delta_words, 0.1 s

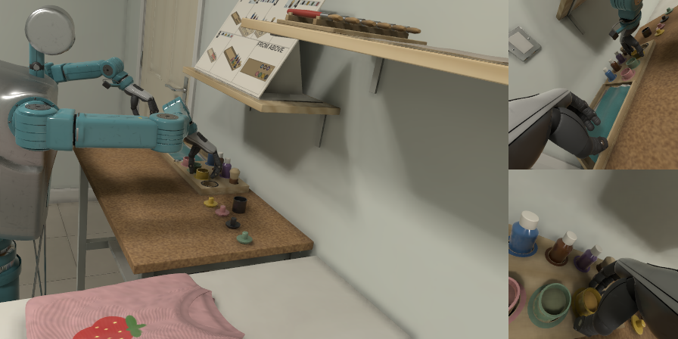R -96 521 1464, 0 100 0, 99 0 -11, 57, tips 15 11 124, 22 82 125, 4 83 125. L -354 441 1732, 18 98 0, -98 18 3, 23, tips 15 -28 124, 21 -65 125, 4 -66 125. Base. Camera 563, 5 32 95, 99 -15 0

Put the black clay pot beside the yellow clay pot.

R up 3t500500500i500500500m500500500 L close 1t500500500i500500500m500499500 B500500500
